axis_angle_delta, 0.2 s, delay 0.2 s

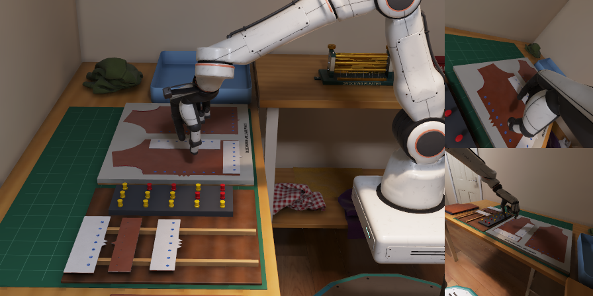R 629 -98 93, -3 -4 -100, 44 -90 3, 35, tips 22 27 176, 22 105 178, 9 62 105, -14 57 94, -30 55 85. Base. Camera 547 1293 785, -1 -89 -46, -100 0 1

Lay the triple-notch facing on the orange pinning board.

position: 0.6 7.5 0.0; rotation: 0.05 -0.03 1.00 17.0; gripper: 3.5; thumb: 0.0 0.0 0.0; index: 0.0 0.0 0.0; middle: 0.0 0.0 0.0; ring: 0.0 0.0 -0.1; little: 0.1 0.0 0.0
base: 0.0 0.0 0.0
